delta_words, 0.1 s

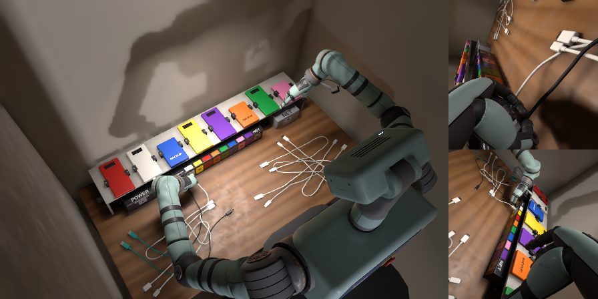R 276 1027 863, -3 100 8, -94 0 -34, 61, tips 13 -11 103, 13 89 104, 5 37 62. L -109 1250 634, -18 95 26, -83 0 -56, 0, tips 15 -29 91, 16 -47 92, 6 -37 63. Base. Camera 2074, 2 84 54, 100 -2 0

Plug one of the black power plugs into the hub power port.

R right 0 close 1t500500500i501500500m500500500 L left 1 up 3 away 2 close 1t500497500i500505499m500500500 B500500500
